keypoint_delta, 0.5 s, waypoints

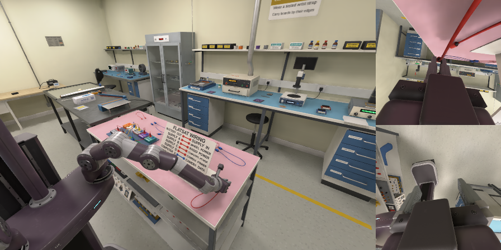R -382 557 57, 0 100 0, -34 0 -94, 94. L 199 710 622, 60 58 54, -66 -2 75, 11. Base. Camera 773, -2 47 88, 100 3 0

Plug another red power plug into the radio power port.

R500500500500500500500500500 L459316500516478503499482519 B500500500
